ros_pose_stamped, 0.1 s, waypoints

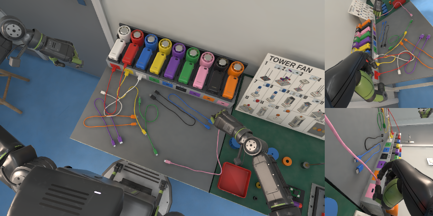R 503 -294 67, 71 5 -70, -3 100 4, 4, tips 17 33 106, 21 60 108, 7 45 63, -10 43 56, -22 42 51. L 431 336 222, 0 -1 -100, -28 96 -1, 26, tips 16 -19 106, 16 -75 107, 6 -44 74, -10 -40 66, -21 -39 59. Base. Camera 167 -133 951, 30 10 -95, 35 -94 1
right_pose: {position: {x: 0.5034, y: -0.2939, z: 0.0671}, orientation: {x: -0.005, y: 0.922, z: 0.023, w: 0.387}}
right_gripper: {position: 0.0042}
right_thumb: {thumb_x: 0.0169, thumb_y: 0.0331, thumb_z: 0.1065}
right_index: {index_x: 0.0210, index_y: 0.0601, index_z: 0.1078}
right_middle: {middle_x: 0.0065, middle_y: 0.0446, middle_z: 0.0626}
right_ring: {ring_x: -0.0099, ring_y: 0.0427, ring_z: 0.0558}
right_little: {little_x: -0.0219, little_y: 0.0417, little_z: 0.0510}
left_pose: {position: {x: 0.4312, y: 0.3358, z: 0.2219}, orientation: {x: -0.139, y: 0.990, z: -0.003, w: 0.001}}
left_gripper: {position: 0.0257}
left_thumb: {thumb_x: 0.0161, thumb_y: -0.0188, thumb_z: 0.1064}
left_index: {index_x: 0.0163, index_y: -0.0751, index_z: 0.1074}
left_middle: {middle_x: 0.0063, middle_y: -0.0439, middle_z: 0.0738}
left_ring: {ring_x: -0.0102, ring_y: -0.0400, ring_z: 0.0657}
left_little: {little_x: -0.0212, little_y: -0.0394, little_z: 0.0595}
base: {forward: 0.0000, left: 0.0000, turn_left: 0.000}

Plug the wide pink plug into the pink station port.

right_pose: {position: {x: 0.5156, y: -0.2874, z: 0.0328}, orientation: {x: -0.004, y: 0.923, z: 0.027, w: 0.383}}
right_gripper: {position: 0.0000}
right_thumb: {thumb_x: 0.0199, thumb_y: 0.0436, thumb_z: 0.1019}
right_index: {index_x: 0.0205, index_y: 0.0496, index_z: 0.1014}
right_middle: {middle_x: 0.0065, middle_y: 0.0446, middle_z: 0.0634}
right_ring: {ring_x: -0.0100, ring_y: 0.0428, ring_z: 0.0555}
right_little: {little_x: -0.0214, little_y: 0.0412, little_z: 0.0517}
left_pose: {position: {x: 0.4309, y: 0.3357, z: 0.2220}, orientation: {x: -0.133, y: 0.991, z: 0.000, w: 0.004}}
left_thumb: {thumb_x: 0.0165, thumb_y: -0.0188, thumb_z: 0.1064}
left_index: {index_x: 0.0163, index_y: -0.0751, index_z: 0.1073}
left_middle: {middle_x: 0.0063, middle_y: -0.0438, middle_z: 0.0736}
left_ring: {ring_x: -0.0103, ring_y: -0.0399, ring_z: 0.0654}
left_little: {little_x: -0.0215, little_y: -0.0394, little_z: 0.0588}
base: {forward: -0.0002, left: 0.0000, turn_left: 0.000}
